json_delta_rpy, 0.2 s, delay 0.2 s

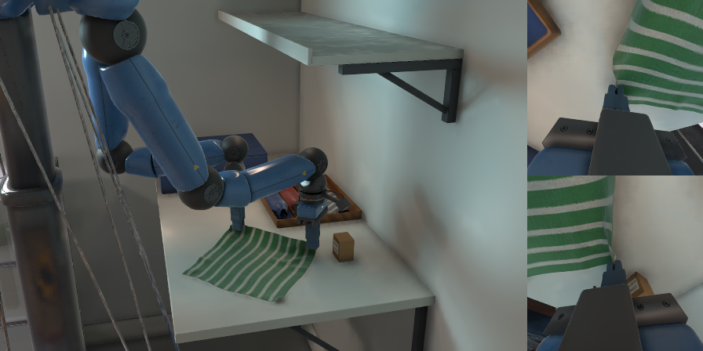R 531 -48 42, 3 0 -100, 67 74 2, 2. L 375 121 41, 2 0 -100, -67 -74 -2, 3. Base. Camera 45 -1232 709, 27 90 -35, 96 -29 -1

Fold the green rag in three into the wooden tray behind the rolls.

{"right": {"position": {"x": -11.9, "y": -8.0, "z": 16.6}, "rotation": {"roll": 0.4, "pitch": -3.8, "yaw": -4.3}, "grip": 0.00}, "left": {"position": {"x": 0.1, "y": 0.7, "z": 17.5}, "rotation": {"roll": 0.4, "pitch": -4.1, "yaw": -4.3}, "grip": 0.01}}
